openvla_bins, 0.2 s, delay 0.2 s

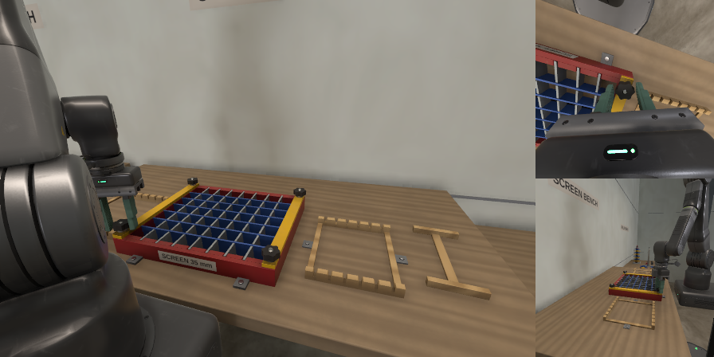R -315 97 547, 2 93 36, -100 5 -7, 39. Base. Camera 345, -2 -93 -36

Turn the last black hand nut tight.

127 128 128 128 124 126 1 128 128 128
